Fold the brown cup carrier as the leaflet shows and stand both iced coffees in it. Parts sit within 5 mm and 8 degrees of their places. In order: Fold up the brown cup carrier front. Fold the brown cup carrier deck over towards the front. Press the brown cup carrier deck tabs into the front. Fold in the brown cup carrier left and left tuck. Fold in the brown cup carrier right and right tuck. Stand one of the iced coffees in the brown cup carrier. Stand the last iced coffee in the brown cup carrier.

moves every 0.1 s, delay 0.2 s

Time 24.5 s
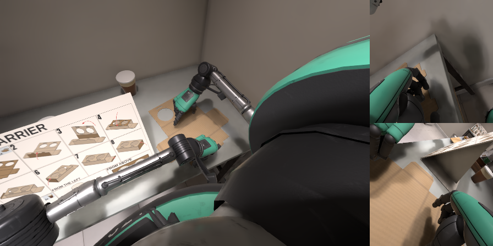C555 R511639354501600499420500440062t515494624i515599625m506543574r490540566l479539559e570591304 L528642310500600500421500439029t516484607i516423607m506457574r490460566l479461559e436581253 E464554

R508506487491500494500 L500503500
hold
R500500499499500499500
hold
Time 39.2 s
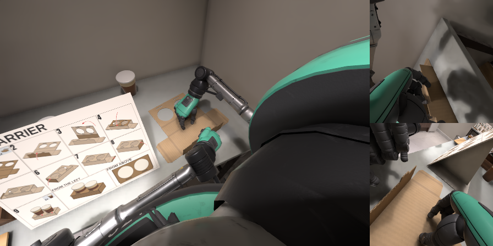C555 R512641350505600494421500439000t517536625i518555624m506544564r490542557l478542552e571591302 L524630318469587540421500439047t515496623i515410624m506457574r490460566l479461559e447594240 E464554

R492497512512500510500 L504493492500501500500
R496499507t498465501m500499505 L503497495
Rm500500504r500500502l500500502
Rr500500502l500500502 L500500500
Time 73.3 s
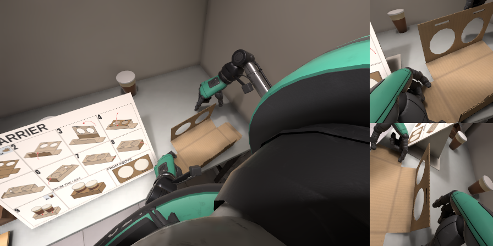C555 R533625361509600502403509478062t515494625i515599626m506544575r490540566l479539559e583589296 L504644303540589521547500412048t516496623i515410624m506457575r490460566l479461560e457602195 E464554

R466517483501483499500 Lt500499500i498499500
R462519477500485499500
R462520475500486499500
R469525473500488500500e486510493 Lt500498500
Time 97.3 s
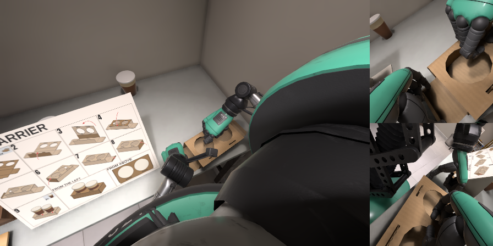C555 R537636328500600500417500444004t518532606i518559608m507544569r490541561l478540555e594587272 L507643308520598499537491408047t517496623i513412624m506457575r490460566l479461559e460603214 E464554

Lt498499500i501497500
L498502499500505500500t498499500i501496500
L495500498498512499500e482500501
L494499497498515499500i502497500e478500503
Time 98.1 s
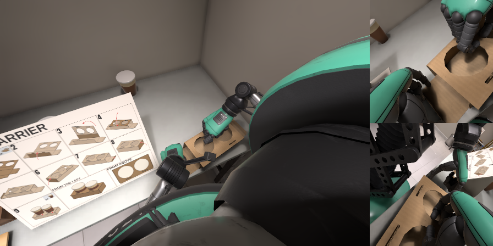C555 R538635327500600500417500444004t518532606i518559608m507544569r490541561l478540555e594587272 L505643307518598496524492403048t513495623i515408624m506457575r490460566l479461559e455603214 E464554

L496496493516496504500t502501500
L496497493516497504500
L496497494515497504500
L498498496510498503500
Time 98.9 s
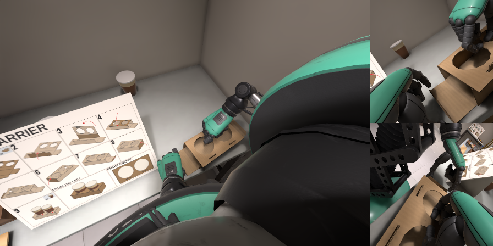C555 R537636328500600500417500444004t518532606i518559608m507544569r490541561l478540555e594587272 L503641303510595528528525407048t515496623i515410624m506457575r490460566l479461559e450603200 E464554

Le495500505
Le488499510
Le484499513
L500500500500498500500e489499512
L501501499501493502500e503501506
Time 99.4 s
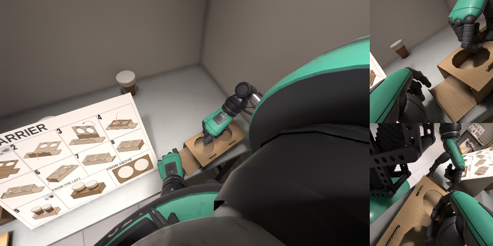C555 R537636328500600500417500444005t518532606i518559607m507544569r490541561l478540555e594587272 L502641303510595528528525407048t515496623i515410624m506457575r490460566l479461559e446602203 E464554

L502502498502488503500
L502502497503485504500
L502502497502484503500e518502506
L502502498499486501500e511501514
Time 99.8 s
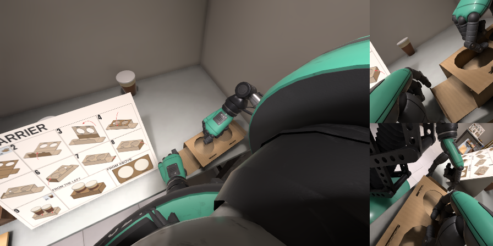C555 R537635328500600500417500444005t518532606i518559607m507544569r490541561l478540555e594587272 L503641303502595532540528413048t515496623i515410624m506457575r490460566l479461559e451603204 E464554

L500502501497487499500e507500518
L501502501495488497500t498500500e509500517
L501501501495489497500t498500500
L502497501498495499500
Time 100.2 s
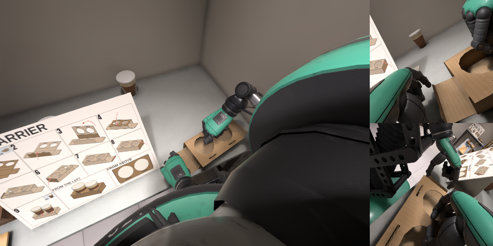C555 R537636328500600500417500444005t518532606i518559607m507544569r490541561l478540555e594587272 L503642302497596529556526421047t514496623i515410624m506457575r490460566l479461559e455603210 E464554

L503493502501501502500
L505490503504503503500
L507490505504502503500t501501500
L509490506503501502500t502501500
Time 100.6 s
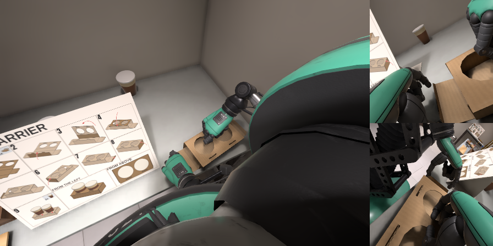C555 R537635328500600500417500444005t518532606i518559607m507544569r490541561l478540555e594587272 L504640303495596529558526423047t511495623i515410624m506457575r490460566l479461559e457603212 E464554

L510491507502501502500
L511492508501504500500t505501500
L511492508500508499500t506501500
L509493508498511499500
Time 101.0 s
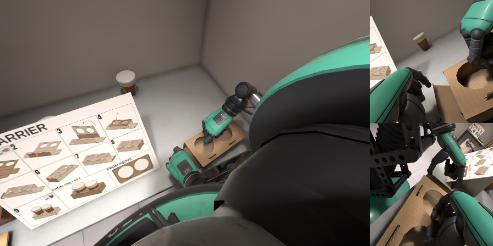C555 R537635328500600500417500444005t518532606i518559607m507544569r490541561l478540555e594587272 L508636305494595532555530422047t511496623i515410624m506457575r490460566l479461559e459603214 E464554

L507496506497512499500t503500500e489499507
L505498505496509498500
L504499504495506497500t502500500
L503501504493503495500t501500500
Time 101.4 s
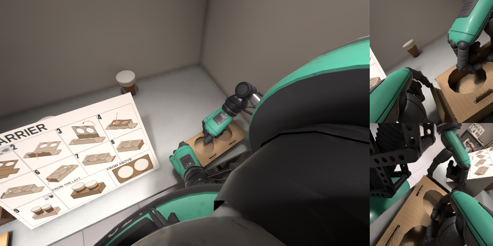C555 R537635327500600500417500444005t518532606i518559607m507544569r490541561l478540555e594587272 L511634308500596529543526414048t515496623i515410624m506457575r490460566l479461559e456602217 E464554

L502501504492501495500t500500501i500501500
L502501503492498496500t498500500
L503501503494496497500t498499500
L503502503495493498500e510498508
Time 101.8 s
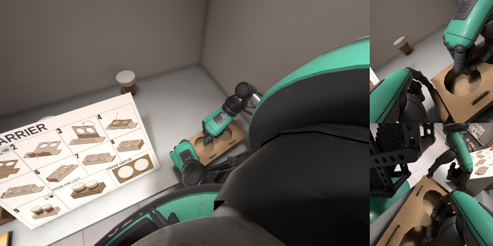C555 R537635328500600500417500444005t518532606i518559607m507544569r490541561l478540555e594587272 L512634309506598520543515411049t514497623i514410624m506457575r490460566l479461559e458602219 E464554

L503502502496492499500i501502500e508497511
L503501502499491500500t503499500e506497511
L503500502502492501500t505499500e504498510
L503499501504492503500t507499501i498503501e503498511
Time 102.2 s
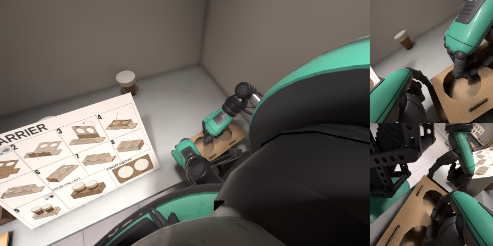C555 R537636328500600500417500444005t518532606i518559607m507544569r490541561l478540555e594587272 L513633310506598517550511414048t509496623i516409624m506457575r490460566l479461559e460602221 E464554

L503498501505492504500t508499501i498503501
L503498501506493505500t506499500
L505498501506495505500t506499500i499500500
L504498502505496504500i500499500
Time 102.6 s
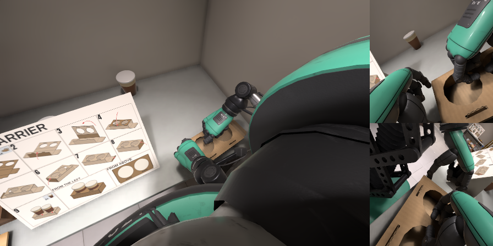C555 R538635328500600500417500444005t518532606i518559607m507544569r490541561l478540555e594587272 L514632310499597524558520421047t511496623i515412625m506457575r490460566l479461559e462600225 E464554

L502499501504499502500
L496499498503506501500t507499500
L489498494502512501500
L484497491501513500500
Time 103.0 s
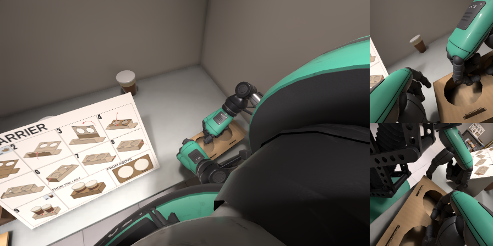C555 R537635328500600500417500444005t518532606i518559607m507544569r490541561l478540555e594587272 L514632310496595530556527422046t512495623i515411625m506457575r490460566l479461559e461601225 E464554

L485497490500511499500t501501500
L491498494t499501500e482499496
hold
hold
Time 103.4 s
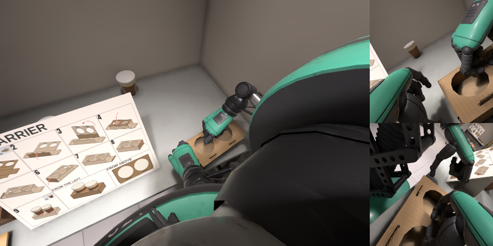C555 R538635328500600500417500444005t518532606i518559607m507544569r490541561l478540555e594587272 L509631307501595530544527415046t516495623i515411625m506457575r490460566l479461559e450601221 E464554

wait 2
Ri500498500
Rt500499500i500501500
hold
Rt500498500i500502500
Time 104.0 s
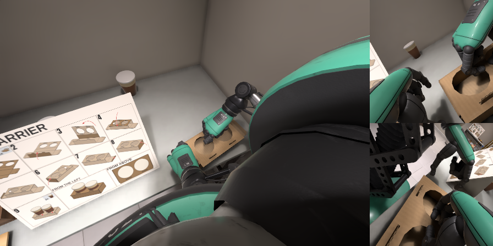C555 R537636328500600500417500444005t518532606i518559607m507544569r490541561l478540555e594587272 L509631307500595530545527415047t515495623i515411625m506457575r490460566l479461559e450601221 E464554

Rt500497501i500503500
Rt500495502i500504500
Rt499491502i498509500m500500502r500500502l500500502
R500500500i498507500m500500504
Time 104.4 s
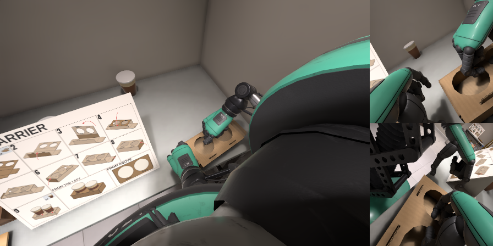C555 R537636327500600500417500444010t518529606i518563607m507544569r490541561l478540555e594587272 L509631307500595530545527415047t515495623i515411625m506457575r490460566l479461559e450601221 E464554

Rt500498499i499504500r500500502
Rt500502499m500500503r500500502l500500502
Rr500500502
Rr500500502
hold
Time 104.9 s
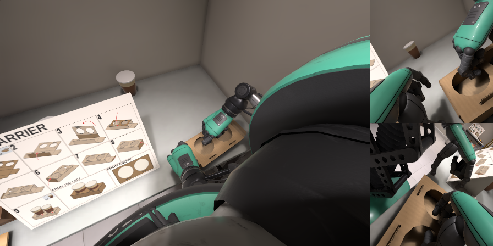C555 R537636327500600500417500444018t517524606i517570607m507544574r490541565l478540559e594587272 L509631307500595530545527415047t515495623i515411625m506457575r490460566l479461559e450601221 E464554

Rr500499501l501499501
hold
R499496501t500497500i500502500
R496483506
R492475513500499500500 L501499502499502501500t500498498i500503494
R486481523499497501500 L503496509498509502500t500494492i500509486
R480493530498495501500e491499543 L505492515497515502500t500489484i501510484
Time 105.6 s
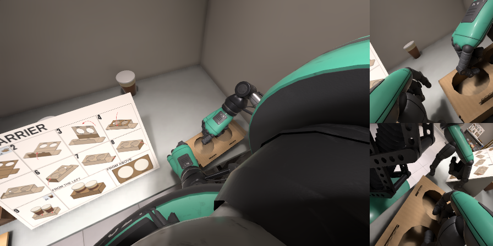C555 R536632329500600500417500444021t517522606i517571607m507544574r490540566l479539560e593587275 L509631307500595530545527415046t515495623i515412624m506457575r490460566l479461559e450601221 E464554

R478501535498495501500e490495548 L506490518497519502500t501489486i502508489
R478504536499495501500 L506490518497519502500t500496492i501503496
R478505535499495502500 L507490518497519503500t500498498i500502500
R478507534499495502500 L508491516497519502500t500498499i500501500m500500499r500500499
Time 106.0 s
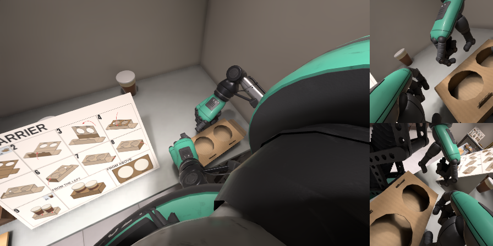C555 R529629341498600498421497439021t517522606i517571607m507544574r490540566l479539559e589586293 L511628312503596526525525406028t516483608i516424607m506457575r490460566l479461559e446599227 E464554

R479510533499495502500 L509493514497519502500t500499500r500500499
R479513533500496502500 L510495512497519502500r499500500
R479516532500496502500 L512497510497519503500t500499500r500500501e492489520
R479517532500496501500 L513499509497518503500e493488521
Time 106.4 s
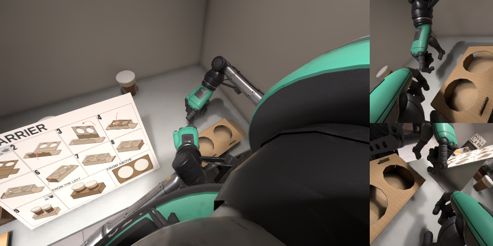C555 R520633355496600495425493434021t517522606i517571607m507544574r490540566l479539559e577586307 L515625318505598521499521402026t516482606i517425607m506457574r490460566l479461559e443595235 E464554

R479518532500496501500 L514500508496518502500
R482515528500496501500 L514501507496519502500
R490509517 L514501506497519502500
L515501505497519502500e497483523
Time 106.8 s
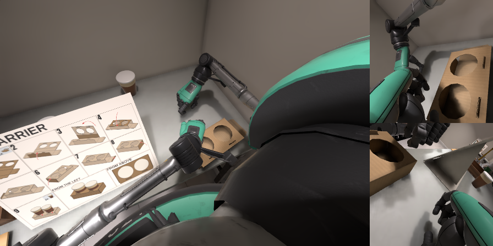C555 R511640368494600493429491430021t517522606i517571607m507544574r490540566l479539559e561583319 L520625322506599514473515405025t516481606i517425607m506457574r490460567l479461559e441591243 E464554

L516502505497518502500e498482524
L516502505497518502500
L516503505496519503500
L516502506496519503500
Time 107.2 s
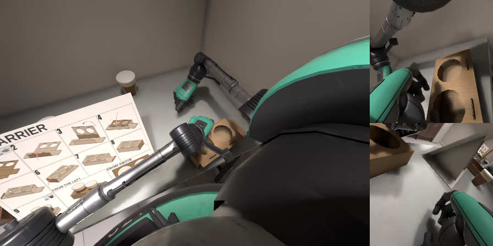C555 R510642370494600493431490429021t517522606i517571607m507544574r490540566l479539559e559582320 L526626324505600509449510415025t516481606i517425607m506457574r490460567l479461559e441584252 E464554

L516502506497519502500
L515504505497518502500
L514509504497516502500
L512512503498513501500
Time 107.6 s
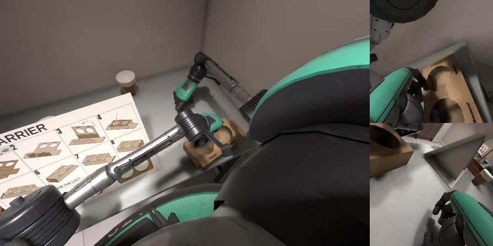C555 R510642370494600493430491429021t517522606i517571607m507544574r490540566l479539559e559582320 L533627326502600503428504431025t516481606i517425607m506457574r490460567l479461559e446578259 E464554

L507509502499508500500e512500502
hold
hold
hold
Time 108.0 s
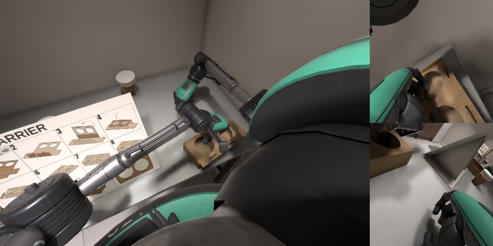C555 R510642370494600493430491429021t517522606i517571607m507544574r490540566l479539559e559582320 L537631327500600500418500443025t516481606i517425607m506457574r490460567l479461559e451577261 E464554

hold
L498505501i500501500
L497510501t500499500r500500499
L498511500t500496499i500505499m500500499r500500498l500500499
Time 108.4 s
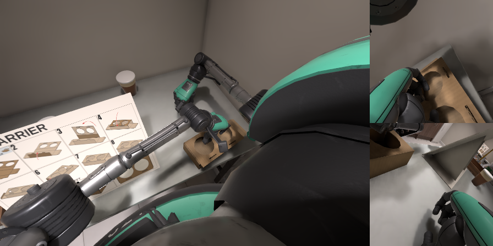C555 R510642370494600493430491429021t517522606i517571607m507544574r490540566l479539559e559582320 L537631327501600500418501443025t516481606i517425607m506457574r490460567l479461559e451577261 E464554

L500509500t501500500i500501500m500500501r500500499l500500501
L500506500t501496499i501504499m500500499r500500499l500500499
L500504500t500501501i500499501m500500501r500500501l500500501
Lt500499500i500502500m501500500
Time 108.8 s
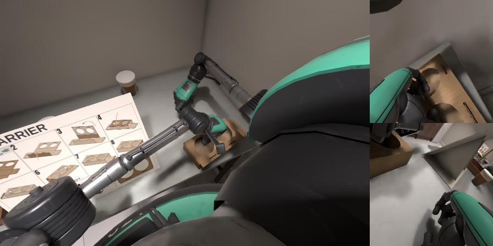C555 R510642370494600493430491429021t517522606i517571607m507544574r490540566l479539559e559582320 L536636327501600500418500443021t517479606i517428607m506457574r490460565l479461559e451578260 E464554

Lt500501501i500498501m500500501
L500500500t500498500i500502500
Lt501495500i501505500
Li500505500
